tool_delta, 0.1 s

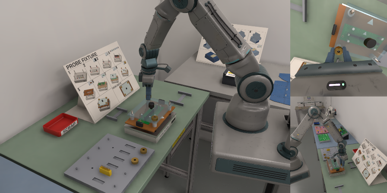R 17 614 1119, 0 100 0, -11 0 -99, 25. Base. Camera 725, 0 48 88, 100 0 0

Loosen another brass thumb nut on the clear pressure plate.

R499500500500500437496 B500500500
